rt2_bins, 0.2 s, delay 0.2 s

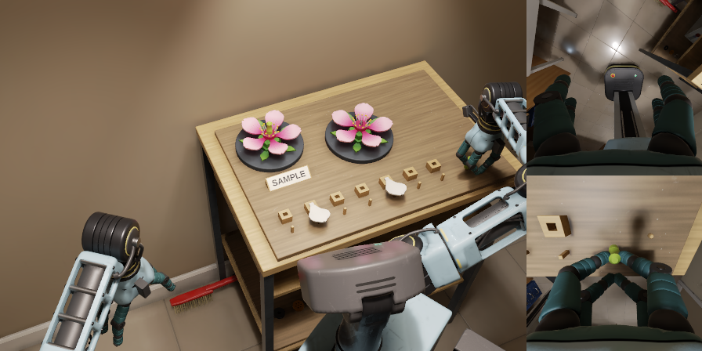R 107 -703 53, 0 0 -100, -50 -87 0, 7, tips 18 -11 130, 19 12 130, -19 5 131, -19 -5 131. L 426 108 188, 0 0 -100, 0 -100 0, 112, tips 19 66 131, 19 -66 131, -19 -66 131, -19 66 131. Base. Camera -63 353 1132, 40 -51 -76, -79 -61 -1

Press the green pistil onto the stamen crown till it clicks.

0 149 133 151 128 128 128 255 128 128 128 128 128 128 128 128 128 128 128 128 128 128 128 128 128 128 0 128 128 128 128 128 128 128 128 128 128 128 128 128 128 128
